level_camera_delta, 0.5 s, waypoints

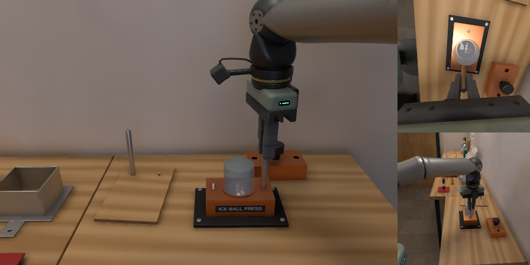R 115 283 557, 0 100 0, -20 0 98, 11. Base. Camera 409, -1 40 91, 100 2 0

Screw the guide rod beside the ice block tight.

R499500501500624500489 B500500500
